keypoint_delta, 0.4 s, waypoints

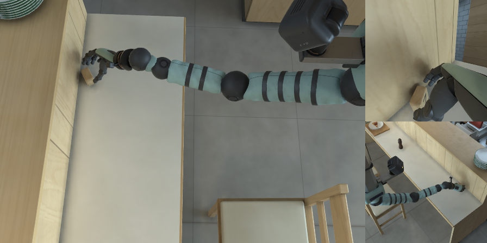R -292 1251 643, -61 72 -33, -48 0 88, 66, tips 15 6 125, 24 87 126, 5 87 126, -14 88 122, -37 88 109. Base. Camera 1305, 3 94 34, 100 -3 0

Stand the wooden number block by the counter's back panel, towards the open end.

R537448520510508501505508508t500500500i500500500m500500500r500500500l500500500
